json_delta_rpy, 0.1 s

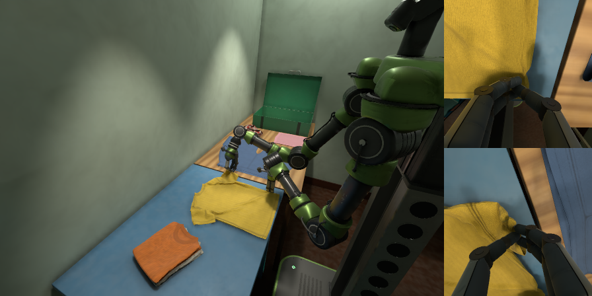R 623 -155 66, -1 -5 -100, -31 -95 5, 0, tips 0 -6 144, 12 3 147, -12 3 146. L 367 -106 45, 0 -5 -100, -1 -100 5, 0, tips 0 -2 143, 12 -2 145, -12 -3 146. Base. Camera 246 808 742, 37 -81 -46, -90 -43 2

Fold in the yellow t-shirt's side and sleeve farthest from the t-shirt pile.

{"right": {"position": {"x": 0.0, "y": 0.9, "z": 1.0}}, "left": {"thumb": {"thumb_x": 0.0, "thumb_y": -1.4, "thumb_z": -1.4}, "index": {"index_x": 0.0, "index_y": 1.4, "index_z": -1.5}, "middle": {"middle_x": 0.0, "middle_y": 2.4, "middle_z": -0.6}}}
